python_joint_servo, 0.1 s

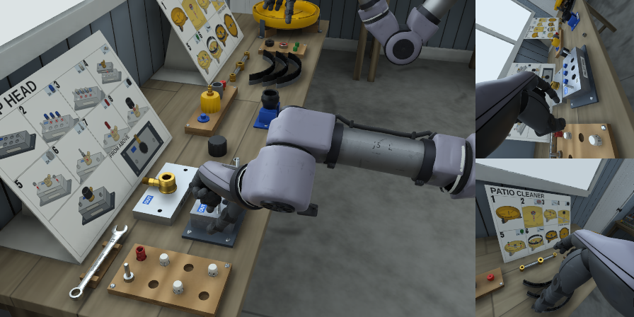R joints 25 -7 123 153 106 -139, 553 -176 1076, 28 18 -94, 62 -78 3, 96, tips 15 -12 123, 26 105 124, 5 106 125, -16 106 122, -40 102 103. L joints 7 60 86 96 -56 -84, 527 536 959, 47 10 -87, -45 88 -14, 18, tips 15 -23 124, 22 -69 126, 5 -44 74, -11 -40 66, -27 -38 59. Torso joints 569. Base. Camera 339 1052 1474, 21 -78 -59, -97 -26 0
right.servo_j([0.439, -0.126, 2.144, 2.669, 1.855, -2.432])
right.gripper.move(0.096)
right.move_thumb(0.015, -0.012, 0.123)
right.move_index(0.026, 0.105, 0.124)
right.move_middle(0.005, 0.106, 0.125)
right.move_ring(-0.016, 0.106, 0.122)
right.move_little(-0.040, 0.102, 0.103)
left.servo_j([0.125, 1.048, 1.507, 1.670, -0.971, -1.459])
left.gripper.move(0.018)
left.move_thumb(0.015, -0.023, 0.124)
left.move_index(0.022, -0.069, 0.126)
left.move_middle(0.005, -0.044, 0.074)
left.move_ring(-0.011, -0.040, 0.066)
left.move_little(-0.027, -0.038, 0.059)
torso.move(0.569)
base.move(0.000, 0.000, 0.000)

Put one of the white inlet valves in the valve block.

right.servo_j([0.440, -0.124, 2.144, 2.669, 1.855, -2.432])
left.servo_j([0.320, 0.984, 1.175, 1.738, -1.277, -1.815])
left.gripper.move(0.019)
left.move_index(0.023, -0.069, 0.126)
left.move_middle(0.005, -0.044, 0.073)
